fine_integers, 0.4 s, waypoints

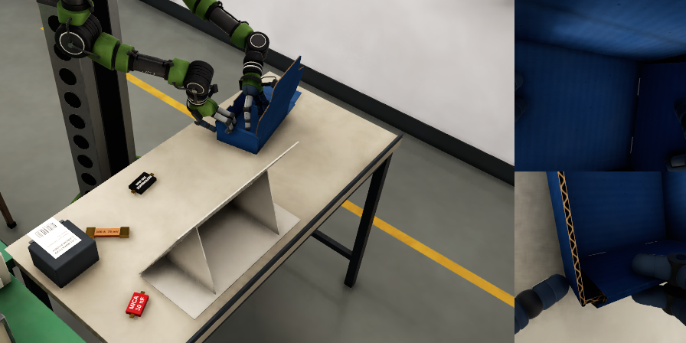R 410 -100 840, 50 23 -83, 86 -15 48, 45, tips 0 -32 130, 12 31 131, -12 30 130. L 493 -26 850, 32 -39 -86, -8 -92 39, 122, tips 0 70 145, 12 -69 146, -12 -68 147. Base. Camera 941 -1391 2012, -22 69 -69, 93 35 5
41019,-9952,83989,21051,19210,8137,4478,0,-3169,12955,1151,3083,13094,-1151,2957,13002,49318,-2561,85018,26926,-197,4674,12198,0,7029,14507,1152,-6912,14635,-1152,-6847,14662,0,0,0

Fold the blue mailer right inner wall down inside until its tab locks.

40787,-9988,83592,21135,19285,8055,4419,0,-3147,12949,1152,2575,12888,-1152,3371,13314,49452,-2805,83037,27587,-713,4869,12252,0,7107,14489,1151,-6937,14712,-1151,-6855,14635,1,0,1
